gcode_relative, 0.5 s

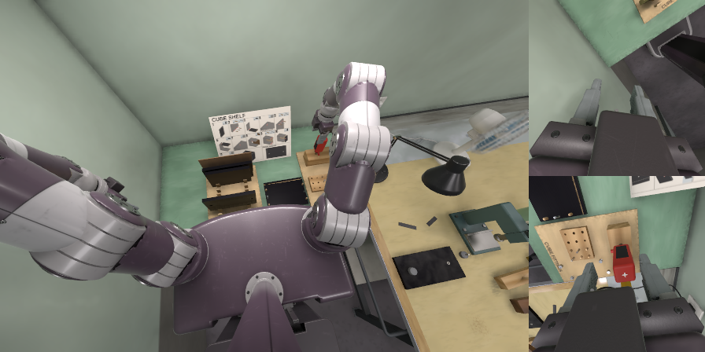R 500 -356 1079, 1 0 -100, 100 3 1, 64. L 244 378 1243, 0 0 -100, -71 -71 0, 45. Base. Camera 2 -11 1829, 41 -7 -91, -18 -98 0

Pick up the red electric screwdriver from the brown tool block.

T1 G91 G1 X10.7 Y-37.1 Z1.5 A0.0 B0.3 C-1.4 S64.4
T2 G91 G1 X0.2 Y-0.9 Z0.2
